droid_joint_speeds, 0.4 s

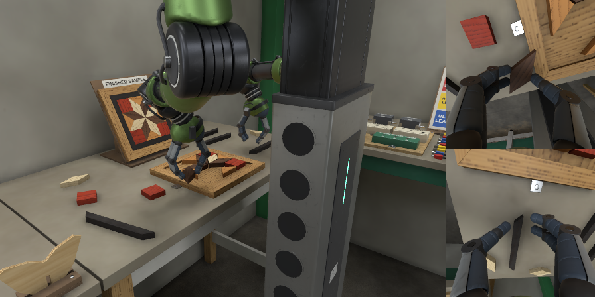R joints 18 -23 106 -18 -112 -33, 249 -299 70, 10 3 -99, 97 22 11, 32, tips 0 -25 146, 12 24 147, -12 24 146. L joints -29 -29 110 39 -81 88, 213 72 78, 0 2 -100, -42 -91 -2, 31, tips 0 24 145, 12 -24 146, -12 -24 146. Torso joints 838. Base. Camera -352 642 426, 58 -74 -34, -79 -61 -1

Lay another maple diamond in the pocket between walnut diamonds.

[0.75, 0.06, -0.07, -0.59, 0.63, -1.25, 0.74, 0.000, 0.000, 0.000, 0.000, 0.000, 0.000, 0.000, 0.000, 0.000, -0.73, 0.33, -0.24, -0.34, 0.77, 1.25, 0.87, 0.000, 0.000, 0.000, 0.000, 0.000, 0.000, 0.000, 0.000, 0.000, 0.000, 0.000, 0.000, 0.000]
